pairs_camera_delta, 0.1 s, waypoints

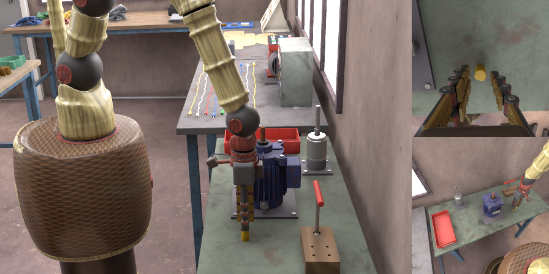R 103 215 1363, 5 92 39, -8 39 -92, 34. Base. Camera 796, -5 -92 -39

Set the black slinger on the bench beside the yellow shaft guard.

position x=-3 y=-50 z=-10 rotation rx=+0.1 ry=-0.4 rz=-0.2 grip=+10 | base forward=+1 left=+0 turn_left=+0.0
